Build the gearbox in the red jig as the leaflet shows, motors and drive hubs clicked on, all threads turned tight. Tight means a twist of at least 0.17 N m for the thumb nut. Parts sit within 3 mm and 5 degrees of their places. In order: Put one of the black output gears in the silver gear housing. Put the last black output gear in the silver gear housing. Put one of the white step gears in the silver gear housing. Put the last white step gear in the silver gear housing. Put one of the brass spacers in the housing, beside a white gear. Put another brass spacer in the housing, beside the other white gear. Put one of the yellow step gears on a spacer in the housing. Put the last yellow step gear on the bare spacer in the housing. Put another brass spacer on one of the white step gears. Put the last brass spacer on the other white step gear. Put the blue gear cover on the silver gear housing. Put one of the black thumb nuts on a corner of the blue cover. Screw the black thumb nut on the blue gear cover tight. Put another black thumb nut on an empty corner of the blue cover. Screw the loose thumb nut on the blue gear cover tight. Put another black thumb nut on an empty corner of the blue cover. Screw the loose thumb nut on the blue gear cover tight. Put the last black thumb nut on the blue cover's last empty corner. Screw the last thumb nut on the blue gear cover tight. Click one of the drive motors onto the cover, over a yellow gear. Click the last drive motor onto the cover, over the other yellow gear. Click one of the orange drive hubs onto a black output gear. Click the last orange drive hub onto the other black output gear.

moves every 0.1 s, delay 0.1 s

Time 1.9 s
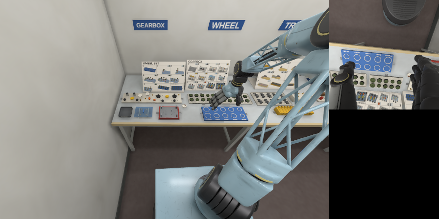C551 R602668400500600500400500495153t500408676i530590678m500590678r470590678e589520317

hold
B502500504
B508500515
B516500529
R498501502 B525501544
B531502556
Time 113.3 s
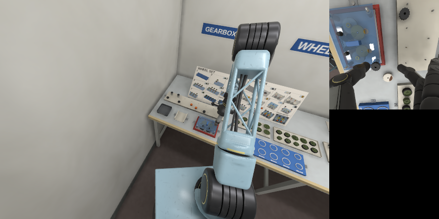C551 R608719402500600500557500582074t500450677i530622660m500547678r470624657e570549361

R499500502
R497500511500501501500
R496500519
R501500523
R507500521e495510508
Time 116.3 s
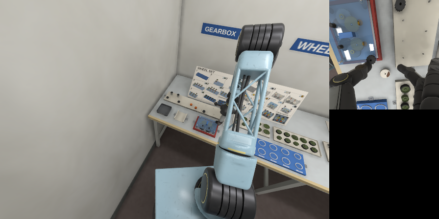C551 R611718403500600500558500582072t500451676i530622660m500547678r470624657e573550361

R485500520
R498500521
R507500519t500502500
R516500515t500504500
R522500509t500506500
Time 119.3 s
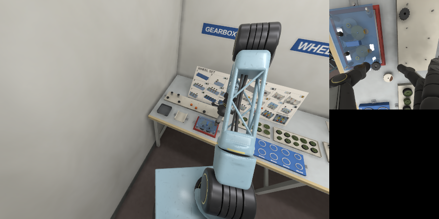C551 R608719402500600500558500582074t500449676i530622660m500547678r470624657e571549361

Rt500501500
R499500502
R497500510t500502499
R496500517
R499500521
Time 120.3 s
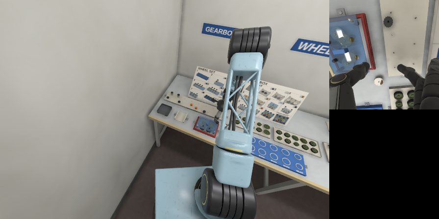C551 R610719413499600500559501581074t500450676i530622660m500547678r470624657e569554364

R521500484
R512500481e508495493
R501500480t500498500e502493493
R493500481t500497500e499492494
R486499485t500495500
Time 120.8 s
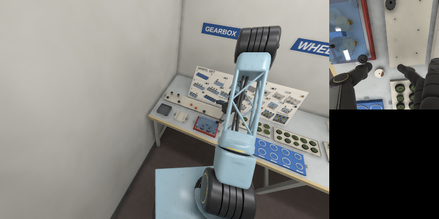C551 R617718406500600500558500581068t500456675i530622660m500547678r470624657e574552362

R481500491t500494501
R478500500t500493501
R478501508
R481500516t500497500
R486500519
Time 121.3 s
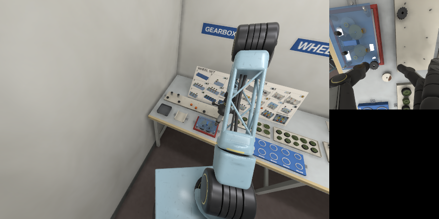C551 R608719404500600500558500581076t500448676i530622660m500547678r470624657e570550361

R493500513t500501500
Rt500502500
Rt500503500
hold
R500500498i500503497m500497497
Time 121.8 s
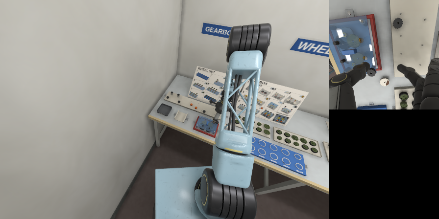C551 R605719408500600500558500581075t500449676i530622660m500547678r470624657e566551363

R499500491t500504496m500494493
R499500484t500505494m500495492
R499499479t500505493m500496492
R500500478t500505493m500496493
R500501483t500505492m500496492
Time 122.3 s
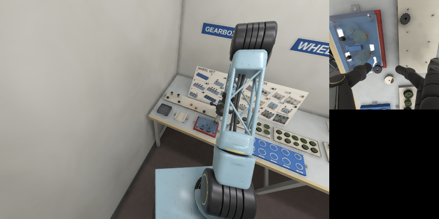C551 R605719402500600500558500581061t500455670i530621660m500540669r470624657e568549361

R500502490t500504493m500496493
R499503496500500500500t500503495m500496495
R500504498t500502496m500495498
R500504499501499499500t500502496m500495499
R500504500501497499500t500502496
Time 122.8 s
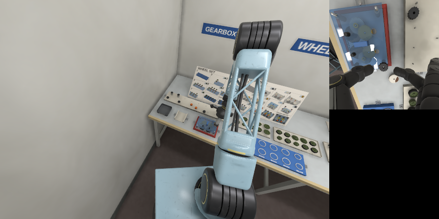C551 R605720398500600500558500581048t500462661i530621660m500533660r470624657e570548360

R499504500501495499500t500503498m500495500
R500504500501492499500t500503500m500495500
R500504499501490499500t500504500m500495500
R500504499501489500500t500503500m500495500
R499504500501489500500t500503500m500495500
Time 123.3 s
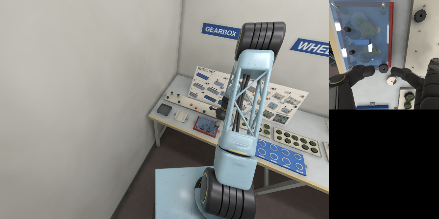C551 R605722398501600502549497587038t500465658i530621660m500527660r470624657e572548360

R500503500501490500500t500506500m500495500
R499501500500490500500m500495500
R500500500500491500500t500505500m500495500
R500500500500492500500t500504500m500500499
R500500500500494500500t500504500
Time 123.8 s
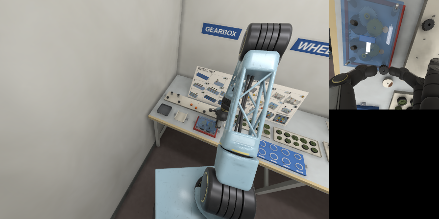C551 R605723398501600503531497595026t500472658i530621660m500520661r470624657e576549359

Rt500505500
R500500500t500505500
Rt500505499
Rt500502498i500503497m500495498r500499501
Rt500507495i500499500m500485493r500494505
Rt500512493i500496503m500477488r500493506
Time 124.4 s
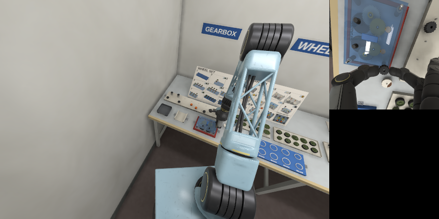C551 R604723398501600503527497596022t500477658i530621661m500521659r470624657e577548358

Rt500513492i500494505m500478487r500492506
Rt500515493i500495504m500478488r500492506
Ri500496503m500478488r500492506
R499499500500501500500i500496502r500492505
R499499500500507500500i500497502r500492505
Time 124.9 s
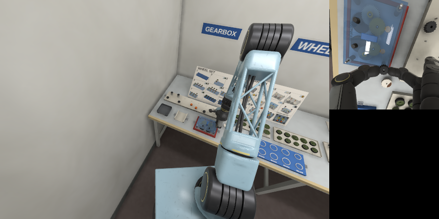C551 R605723398501600503527497596018t500478657i530611668m500519659r470612667e577549359

R500500500500514500500i500498501r500492505
R500500500500523500500i500495503r500492505
R500500500500530500500i500495503r500492505
R500500500500534500500i500495503r500492504
R500500500500534500500
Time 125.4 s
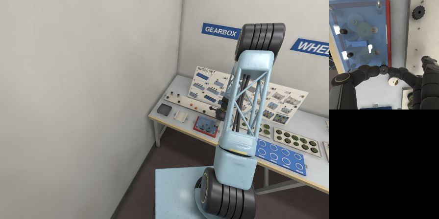C551 R605723398502600503559497580018t500478657i530605672m500519659r470600674e573549360

R500499500500534499500
R500499501500531499500i500498501r500497501
R500500501500520499500
hold
R501500501500501500500i500498501
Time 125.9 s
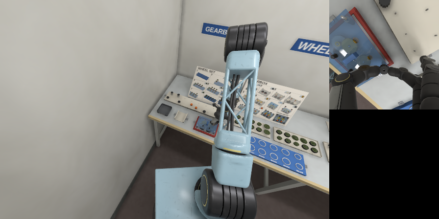C551 R605723397503600502590496544018t500478657i530602674m500519659r470595676e564551364

hold
hold
R500500501500505500500
R500500501500511500500
R500500501500515500500e485504506
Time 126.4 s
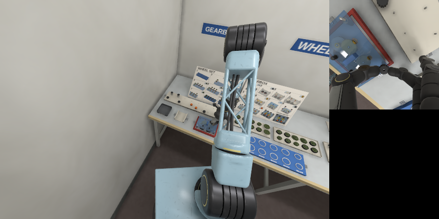C551 R605723397503600502592497540018t500478657i530600674m500519659r470594676e563551364

R501499501500516500500
R501499501500512500500
hold
R501500501
hold
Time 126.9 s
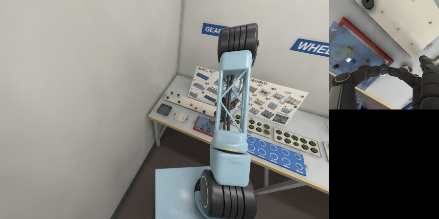C551 R605724397503600501597497523018t500478658i530600674m500518659r470594676e559552365

R501500501500501499500
R501500501499505499500
R501500501499510500500
R501500501500515500500
R501499500500517500500
R501500500500512500500
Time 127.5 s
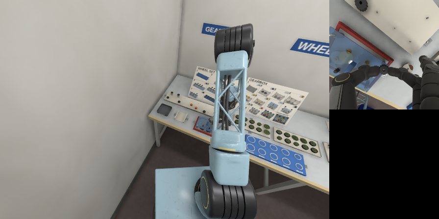C551 R605724397503600501599497511017t500478658i530600674m500518659r470594676e556553366

R501500500
hold
hold
R501501500500505500500
R501501500500511500500
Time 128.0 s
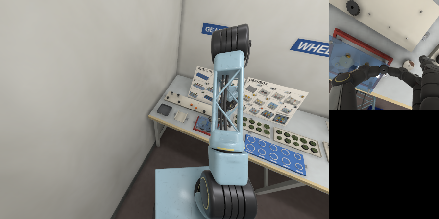C551 R605723397503600500600497501017t500478658i530600674m500518659r470594676e554554367

R501500500500516500500
R501500500500517500500
R501501500500512500500
hold
hold
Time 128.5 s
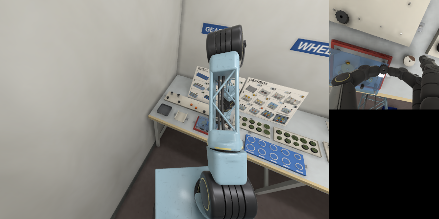C551 R605723397503600500598497479017t500478657i530600674m500518659r470594676e551555368

R501501499499506500500
R501501499499511500500
R501501499500515500500
R501501499500517500500
R501501499500512500500
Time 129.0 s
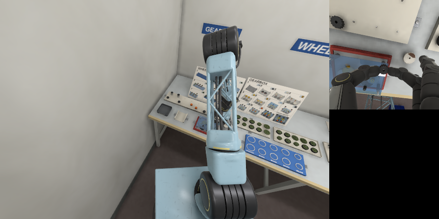C551 R605723397503600499594497467017t500478658i530600674m500518659r470594676e548557369

R501501500
R501501500500502500500
hold
hold
R501501499500499500500t500511494i500499500m500483491
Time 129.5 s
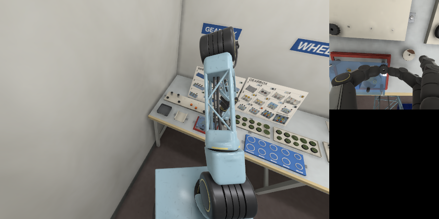C551 R605723397503600499590496457017t500478657i530600674m500518659r470594676e546558370

R501501499500498500500t500504498m500494497
Rt500499500i500501500m500500501
Ri500501500m500501500
Rt500499500
Rm500501500
Rt500498500m500503500
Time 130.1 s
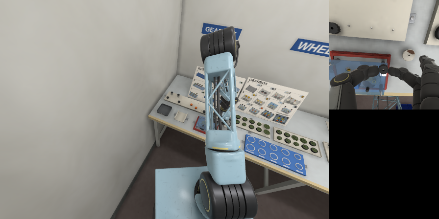C551 R605723397503600499591496459021t500476658i530601674m500520659r470594676e546557370

R501500500t500494500i500508495m500508500r500510495
R501495500t500489501i500513492m500511500r500517491
R500490501t500489501i500514491m500508500r500517491
R497488504500497500500t500495500i500513491r500516490
R495489509500492500500t500500499i500509493m500501501r500514489
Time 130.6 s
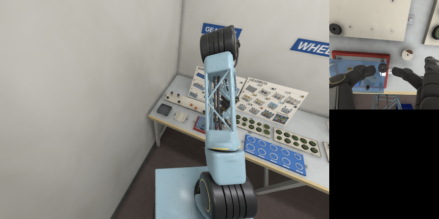C551 R605721397503600499591496459039t500467658i530611668m500529659r470608669e546556369

R490493518500484500500t500502500i500508493r500512491
R485496528500476500500i500507494
R479498537499468500500r500504497
R476500542499464500500r500501499
R476500544500462501500
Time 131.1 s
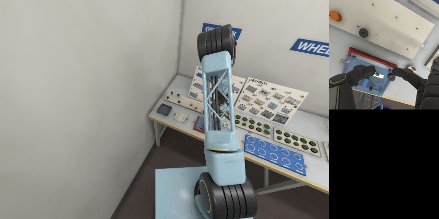C551 R599718408504600500599496491040t500467658i530624658m500530660r470624657e543555368

R477501544500463501500e499509505
R481503539501468500500e499510506
R483507531501474500500e501511507
R489510519501483501500
R495511510501491501500
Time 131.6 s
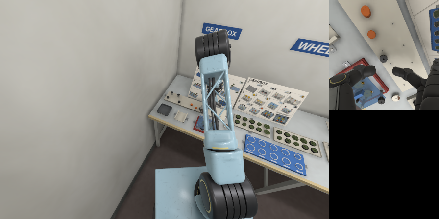C551 R587720430503600501585497552040t500467658i530625657m500530660r470624657e541560371

R498509504
R499505501500499500500
R500502500
R500501500
hold
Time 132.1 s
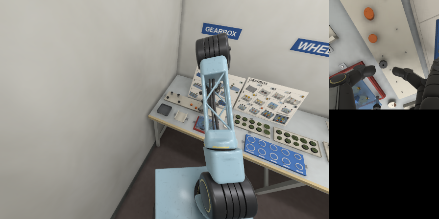C551 R586723432503600502582497557040t500467658i530625657m500530660r470624657e543563373

hold
R500505500t500502500m500498500
R500510500t500505500m500495500
R499514500t500505500m500495500
R499514500t500505500m500495500
R500511500m500495500
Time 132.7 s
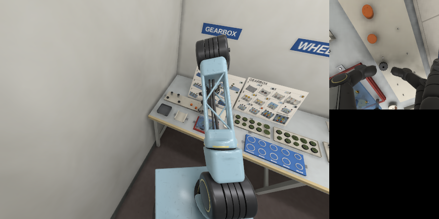C551 R586726431503600502583497556033t500470658i530625657m500527660r470624657e543565374

R500507500t500503500m500495500
R500503500t500503500m500495500
Rt500503500m500495500
Rt500504500m500495500
Rt500500499m500499499
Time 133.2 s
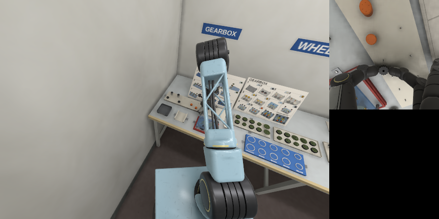C551 R586730431503600502583497556023t500475659i530625657m500520660r470624657e544568376

Rt500501498i500498502m500497498r500497503
R500499500i500496504r500493506
R501494500t500502499i500494505m500496499
R500487500501499500500
R499475498501495500500i500496503r500495503
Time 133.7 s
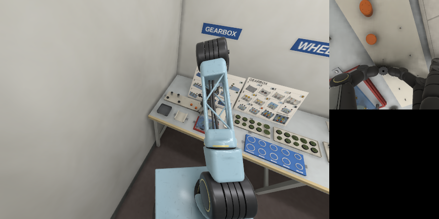C551 R586730431503600502583497556021t500475658i530622659m500519660r470621661e544567375

R497468495500490500500i500495503r500495503
R494471491499479500500i500495504r500495504
R491480487499469500500i500494504r500496503
R490491484499462500500
R489496483500461500500
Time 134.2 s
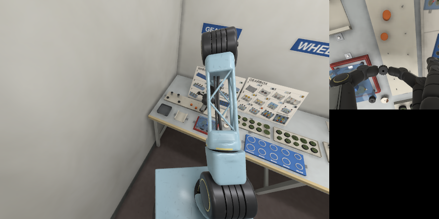C551 R584717428502600503564496577021t500475658i530614666m500519660r470613666e546555368

R489500483500461500500
R489500483500461501500
R489500483499460501500
R489500484499461500500e517492491
R489500484500462500500e515493492
